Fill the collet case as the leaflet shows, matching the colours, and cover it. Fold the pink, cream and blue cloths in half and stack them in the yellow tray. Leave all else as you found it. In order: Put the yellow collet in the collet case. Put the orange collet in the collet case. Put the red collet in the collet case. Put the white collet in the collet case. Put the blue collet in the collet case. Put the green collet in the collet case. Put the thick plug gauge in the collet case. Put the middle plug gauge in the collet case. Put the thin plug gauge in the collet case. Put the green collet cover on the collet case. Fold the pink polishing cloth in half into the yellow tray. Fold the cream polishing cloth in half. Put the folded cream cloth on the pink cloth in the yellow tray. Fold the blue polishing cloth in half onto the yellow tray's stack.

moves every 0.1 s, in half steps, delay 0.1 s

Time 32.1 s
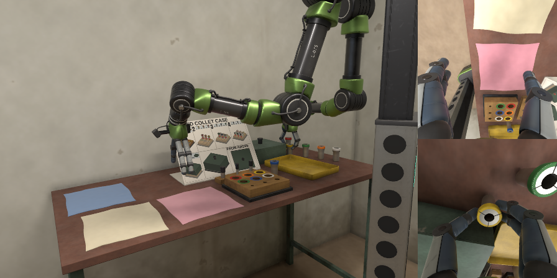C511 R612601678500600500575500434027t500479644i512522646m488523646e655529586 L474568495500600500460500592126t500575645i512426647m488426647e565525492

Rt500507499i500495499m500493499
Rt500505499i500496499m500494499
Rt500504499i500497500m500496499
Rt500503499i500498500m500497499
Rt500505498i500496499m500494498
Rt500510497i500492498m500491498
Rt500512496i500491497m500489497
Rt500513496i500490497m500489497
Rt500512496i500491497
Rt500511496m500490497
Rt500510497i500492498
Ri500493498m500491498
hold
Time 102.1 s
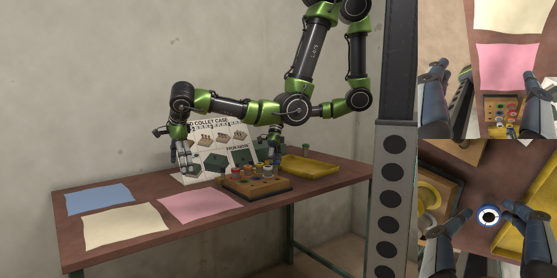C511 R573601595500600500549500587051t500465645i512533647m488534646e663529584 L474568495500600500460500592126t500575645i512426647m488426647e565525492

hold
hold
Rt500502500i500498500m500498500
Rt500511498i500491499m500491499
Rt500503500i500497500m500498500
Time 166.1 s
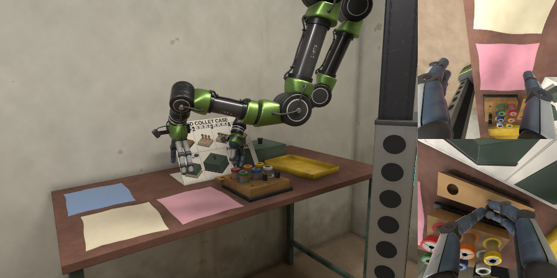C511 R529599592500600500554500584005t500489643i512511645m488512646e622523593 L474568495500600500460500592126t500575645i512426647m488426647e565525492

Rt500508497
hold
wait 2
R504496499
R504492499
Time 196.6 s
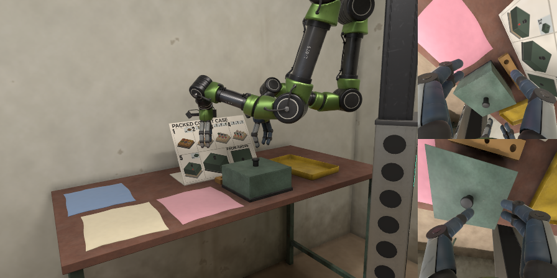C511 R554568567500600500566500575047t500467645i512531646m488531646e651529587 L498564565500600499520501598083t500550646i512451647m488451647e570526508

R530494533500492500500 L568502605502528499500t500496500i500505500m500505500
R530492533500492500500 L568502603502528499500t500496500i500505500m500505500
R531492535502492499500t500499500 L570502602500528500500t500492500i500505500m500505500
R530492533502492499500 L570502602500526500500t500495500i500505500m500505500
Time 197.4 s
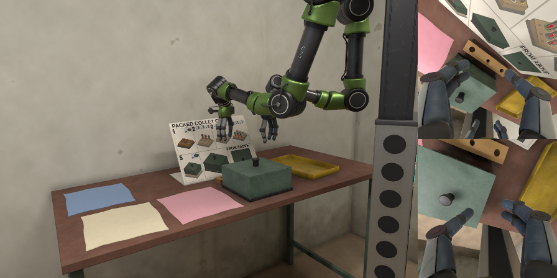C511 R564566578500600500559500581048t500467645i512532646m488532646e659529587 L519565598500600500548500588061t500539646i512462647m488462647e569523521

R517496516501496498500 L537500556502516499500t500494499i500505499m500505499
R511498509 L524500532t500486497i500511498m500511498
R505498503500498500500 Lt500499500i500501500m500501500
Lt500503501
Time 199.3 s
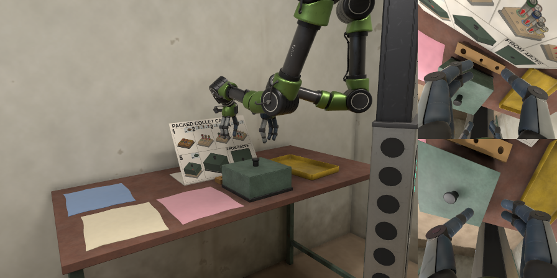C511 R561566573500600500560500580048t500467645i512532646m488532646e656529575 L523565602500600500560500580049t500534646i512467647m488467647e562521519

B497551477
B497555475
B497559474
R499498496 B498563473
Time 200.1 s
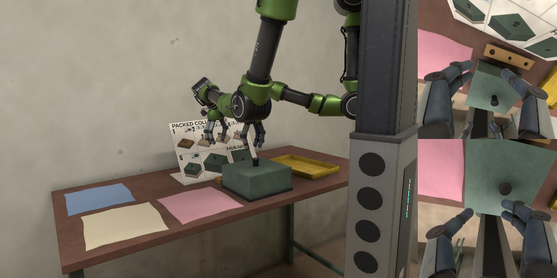C511 R539565543500600500572500569048t500467645i512532646m488532646e634529532 L506565578500600500572500569049t500534646i512467647m488467647e533521490

B497570469
B497569470
B497567471
B497564472
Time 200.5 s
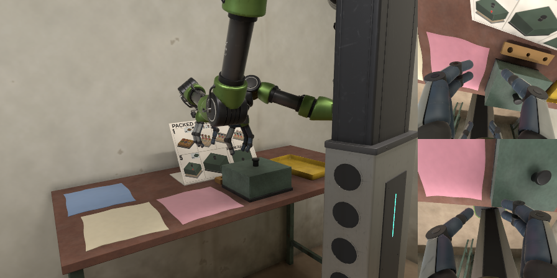C511 R524565527500600500578500562048t500467645i512532646m488532646e618529507 L494565565500600500578500562049t500534646i512467647m488467647e513521475

B497562473
B498559474
B498554476
B498549478
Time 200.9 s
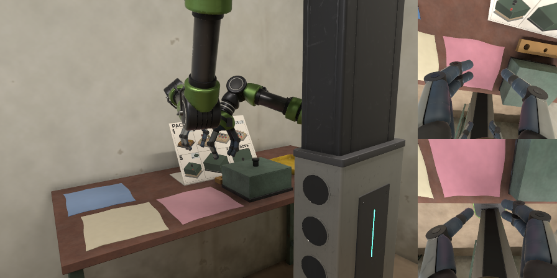C511 R510565514500600500583500556048t500467645i512532646m488532646e601529486 L483565554500600500583500556049t500534646i512467647m488467647e494521463

B498543481
B498537483
R506500500500500500500 B498531486
B498525489
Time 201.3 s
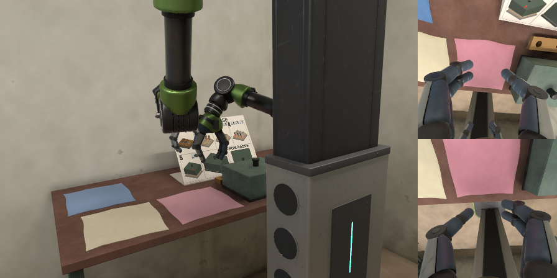C511 R499565506500600500586500551048t500467645i512532646m488532646e588529473 L475565548500600500586499551049t500534646i512467647m488467647e480521456

B499518492
B499511495
hold
R504498501
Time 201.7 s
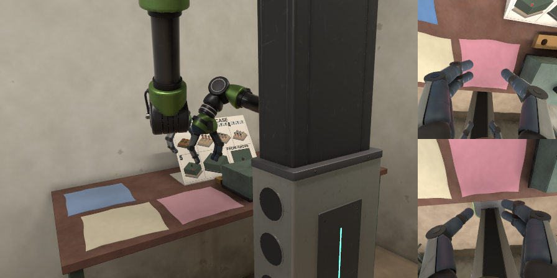C511 R496566503500600500587500549048t500467645i512532646m488532646e583529467 L472565545500600500587499549049t500534646i512467647m488467647e474521453

hold
hold
hold
hold
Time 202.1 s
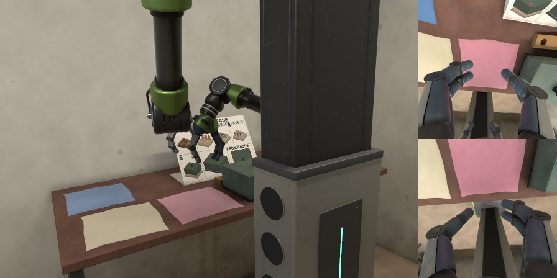C511 R497565503500600500587500549048t500467645i512532646m488532646e583529467 L473565546500600500587500549049t500534646i512467647m488467647e474521453

R499518498t500499500i500501500m500501500 L499518498
R500540500 L500538500t500501500
R502568501 L503566503
R503586503 L504586505
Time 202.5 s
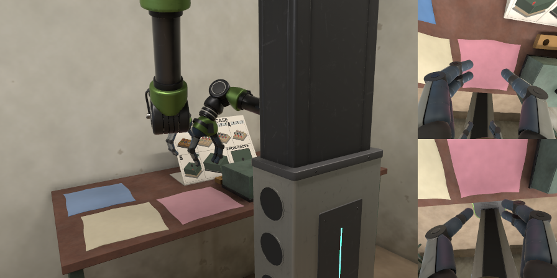C511 R496569503500600500587500550050t500466645i512533646m488533646e583529466 L472569546500600500587500549050t500534646i512467647m488467647e474521452

R504600505i500501501 L504600505
R504606505 L504606505i500499500m500499500
R504608505 L502606506
R503606503500502500500t500499500m500501500 L501606504
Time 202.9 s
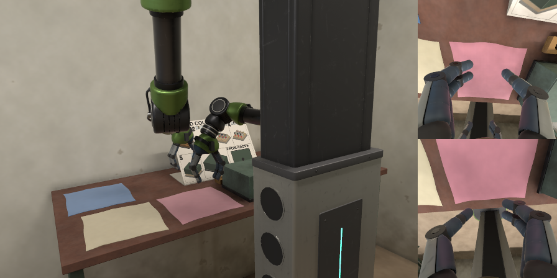C511 R496585504500600500587500550050t500466645i512534647m488533646e584529466 L473585547500600500587500549050t500534646i512467647m488467647e474520453

R503600503 L501600504
R503590503 L503592503
R503574503 L503574503
R502558501 L501558502
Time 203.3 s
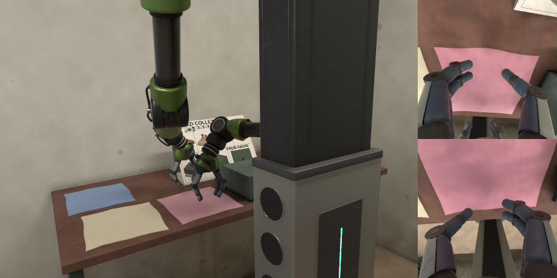C511 R497601505501600500587500549051t500465645i512534647m488534646e583529466 L473601548500600500587500549051t500534646i512466647m488466647e473518458

R502544499 L500542500
R501534498 L501532498
R501526498 L501524498
R501518498 L501518498
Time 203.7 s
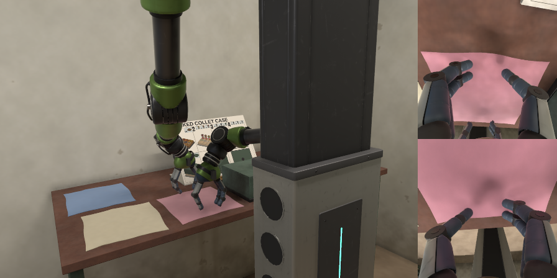C511 R497609505500600500587500549052t500465645i512534647m488534646e581529467 L473609548500600500587500549051t500534646i512466647m488466647e473516462

R499510498
L499504498
hold
hold
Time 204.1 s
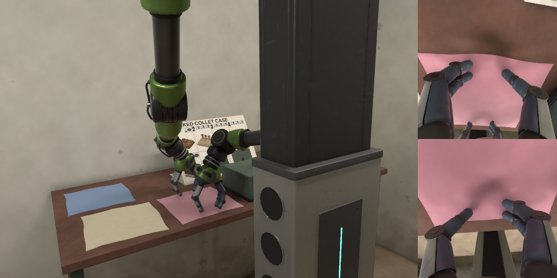C511 R497611505500600500587500549052t500465645i512534647m488534646e580529468 L473611548500600500587500549051t500534646i512466647m488466647e472515464

hold
R501500498 L501500498500502500500
R502502499
R502506499 L501502498
R500506500
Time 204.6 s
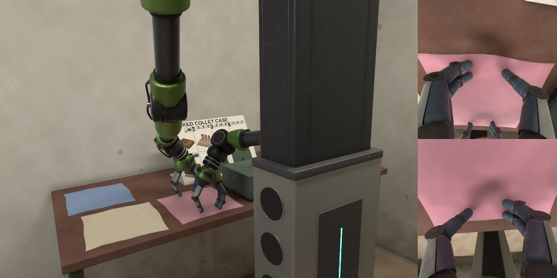C511 R497611505500600500587500549052t500465645i512534647m488534646e580529468 L473611548500600500587500549051t500534646i512466647m488466647e472514464

R499506498 L499502498
R499506498 L499502498
R501508498
R501508498 L501502498
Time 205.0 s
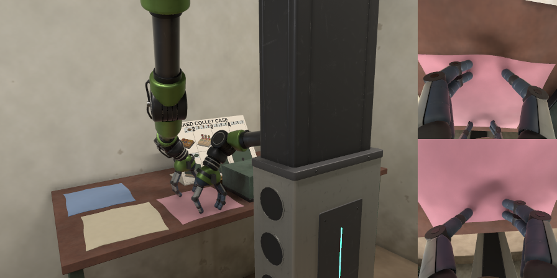C511 R497612506500600500587500549052t500465645i512534647m488534646e580529468 L473611548500600500587500549051t500534646i512466647m488466647e472514465

R501506498m500500501 L501502498
L501504498
R501504498t500500501
Lt500501500
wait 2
Rt500501500 Lt500500499
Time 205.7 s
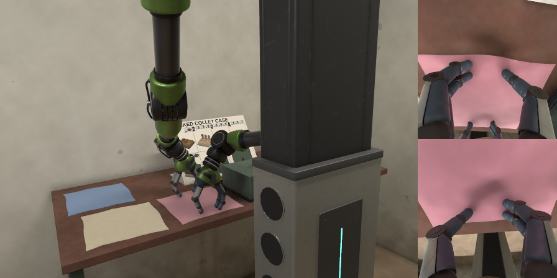C511 R497612506500600500587500549052t500466646i512534647m488534647e580529468 L473612548500600500587500549051t500534646i512466646m488466647e472514466

Rt500508498i500494499m500494499 Lt500493498i500505499m500505499
Rt500515496i500488498m500488498 Lt500486497i500510498m500510498
Rt500520495i500484497m500484497 Lt500480495i500515497m500515497
Rt500518494i500483496m500481496 L501502498t500481495i500518497m500517497
Rt500491503i500504501m500499501 Lt500508503i500500502m500497502
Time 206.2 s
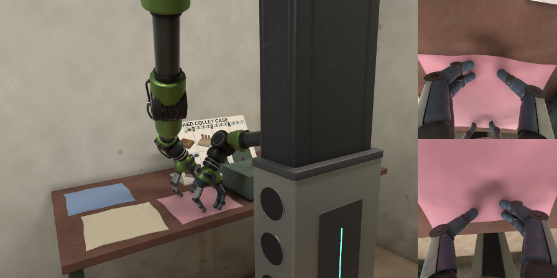C511 R497612506501600500587499549032t500479642i512525645m488530646e580529468 L473612548500600500587500549032t500522643i512471645m488474645e472514466

R499498498500500500500 L499498498500500500500i500493503
Ri500510503m500510504 Li500490503
Rt500492502i500507502m500510503 Lt500507501i500490502m500492501
Rt500495501i500502501m500508502 Lt500506501i500491502m500494501
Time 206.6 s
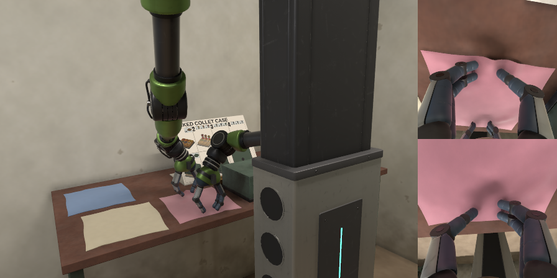C511 R497612506501600500587499549036t500473645i512527646m488525646e580529468 L473612548500600500587500549034t500526645i512475646m488475646e472514466

Rt500496501i500501500m500508501 Li500492502m500495501
Rt500499500m500508501 Lt500504501i500492502m500496501
R504504499t500501500
R504504499501500498500m500507501 L501504496499500502500i500492501
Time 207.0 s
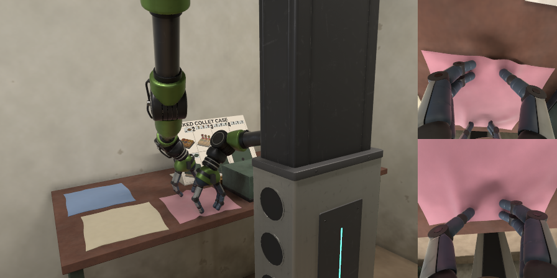C511 R497612506501600500587499549043t500468646i512529647m488528647e580529468 L473612549500600500587500549042t500531646i512472647m488470647e472514466

R504506499503500497500 Lt500499500
R504506499503500495500 L501504496497500505500m500498500
Rm500506501 Lt500498499
Rt500501500 L499506496
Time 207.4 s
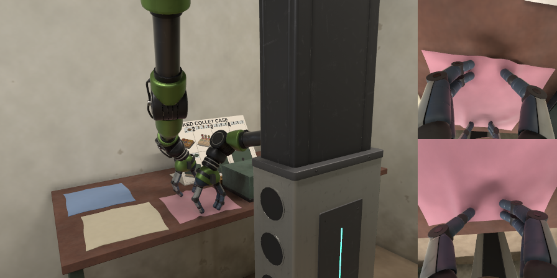C511 R497612506502600501587498549043t500469646i512529647m488530647e580529468 L473612549499600500587501549046t500532646i512469647m488469647e472513466

Lt500497499i500498500m500502499
Rt500502500m500502500
Lt500496500i500499500m500502500
Rm500501500 Li500500501
Li500501500
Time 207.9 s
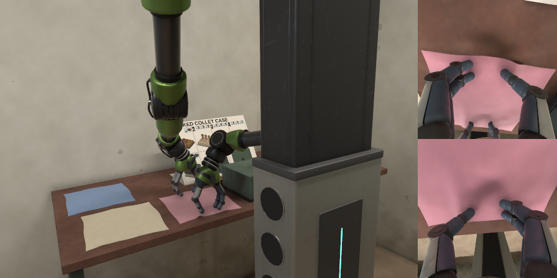C511 R497612506502600501587498549045t500469646i512529647m488532647e579529469 L473612549498600499587502549046t500531645i512467647m488471647e472513466

Rm500499500 L498504494t500496500i500502500
R504508499t500503500 Lt500496500i500503500
Lt500495500
R504506499m500498500 Li500503500
L499506496i500504500
Rm500497500
hold
Rt500504500m500496500 Li500505499
L499504496t500495500
R504508499 Li500505499
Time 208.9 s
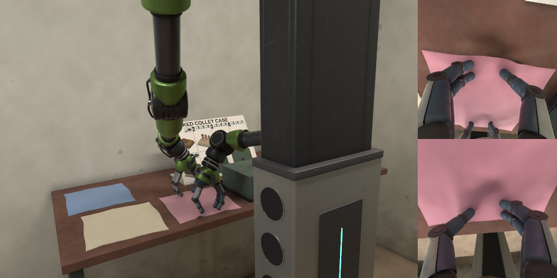C511 R497612506502600501587498549043t500469646i512529647m488530647e579529469 L473612549498600499587502549043t500530646i512470647m488471647e472513466

Rm500497499
R504506499 Lt500496499i500499500
L498506494i500498500
Rt500504499m500499500
Rm500501500
hold
R504508499m500502500
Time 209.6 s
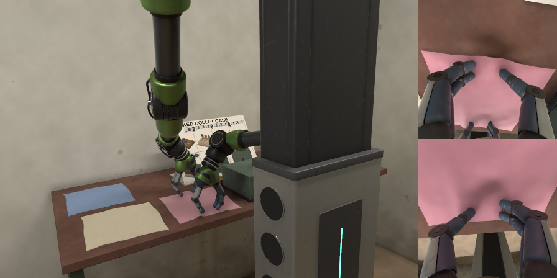C511 R496612506502600501587498549041t500470645i512529647m488528646e579529469 L473612549498600499587502549041t500529645i512472646m488471647e472513466

Lt500498500
R504506499 Li500499501
Li500499500
Rt500503500
L498506494
Rm500502501
Rt500503501
R504508501 Lt500499500
hold
R506508500
Rt500502500
R506506500
hold
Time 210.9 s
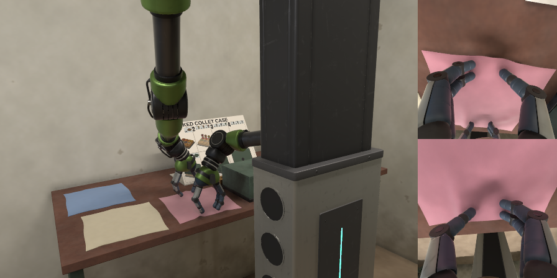C511 R496612505502600501587498549042t500470646i512529647m488529647e579529469 L473612549498600499587502549042t500530645i512471646m488471647e472513466

hold
R504508499 L501504496
hold
R504506499 L501506496
Rt500502500
hold
hold
R504508499
Rt500501499m500500499 L499504496t500500501
hold
hold
Rt500501500m500499500
hold
Rt500501501m500499501
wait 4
R504506499 Lt500498500i500501500m500502500
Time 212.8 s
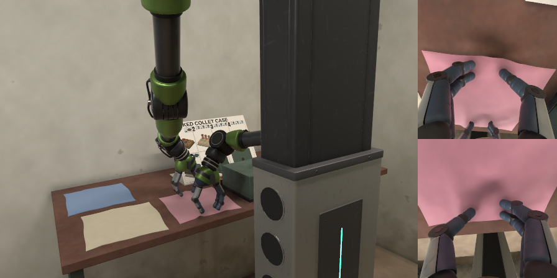C511 R496612505502600501587498549042t500470645i512529646m488529647e579529469 L473612549498600499587502549042t500530646i512471646m488471647e472513466

Lt500495499i500502500m500503499
L501504496t500486496i500509498m500510498
Lt500477492i500516496m500517495
Lt500477491i500517495m500517495
L501502498t500488496i500512497m500511497
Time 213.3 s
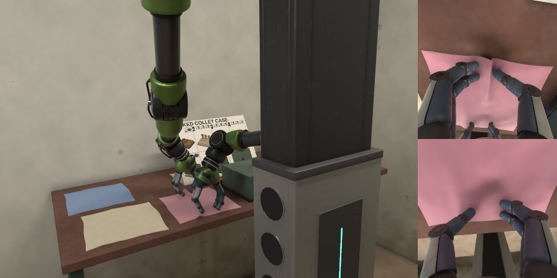C511 R496612506502600501587498549042t500470645i512529646m488529647e579529469 L473612548498600499587503549015t500514641i512481644m488483644e472513466

Lt500499502i500504500m500503501
L499502498t500505505i500499503m500498503
L499504498t500506505i500497503m500497503
Rm500499499 Lm500497502
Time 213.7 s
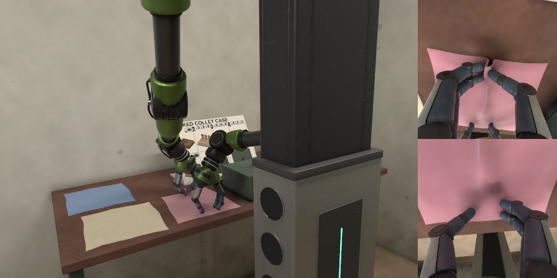C511 R496612506502600501587498549042t500470645i512529646m488529647e579529469 L473612548497600499587503549005t500510642i512488643m488489644e472513467

Lt500503502m500497502
Lt500504502i500497502
R504508499 Lm500496502
Rm500501500 Li500496502
Rt500500501
L499504498t500505502
R504506501
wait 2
